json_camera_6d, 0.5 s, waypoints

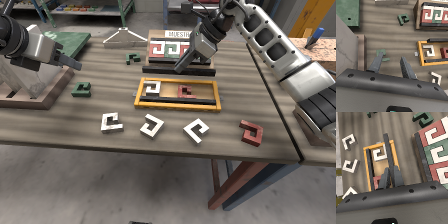R 35 -140 502, -57 49 66, 8 -76 64, 13. L -264 -128 428, 21 6 98, 94 25 -21, 48. Base. Camera 378, 0 -65 -76
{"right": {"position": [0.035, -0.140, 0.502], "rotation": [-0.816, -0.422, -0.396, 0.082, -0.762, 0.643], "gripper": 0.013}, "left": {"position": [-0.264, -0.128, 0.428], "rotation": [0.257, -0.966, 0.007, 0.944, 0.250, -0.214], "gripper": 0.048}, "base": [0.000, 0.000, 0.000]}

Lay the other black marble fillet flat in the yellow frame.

{"right": {"position": [0.036, -0.127, 0.518], "rotation": [-0.815, -0.425, -0.394, 0.087, -0.762, 0.641], "gripper": 0.000}, "left": {"position": [-0.264, -0.128, 0.427], "rotation": [0.257, -0.966, 0.014, 0.945, 0.248, -0.215], "gripper": 0.048}, "base": [0.000, 0.000, 0.000]}
